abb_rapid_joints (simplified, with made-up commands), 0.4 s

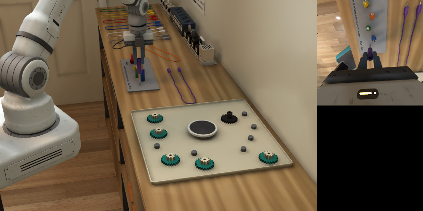R joints -19 41 94 0 45 139, 610 192 117, 0 1 -100, 86 -51 0, 17. Torso joints 580. Base. Camera -367 -1116 837, 55 67 -49, 77 -64 -1
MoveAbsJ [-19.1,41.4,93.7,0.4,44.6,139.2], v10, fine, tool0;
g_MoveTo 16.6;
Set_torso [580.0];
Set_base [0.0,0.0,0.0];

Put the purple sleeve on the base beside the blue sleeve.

MoveAbsJ [-19.1,46.2,94.0,0.4,39.4,139.2], v150, fine, tool0;
g_MoveTo 9.5;
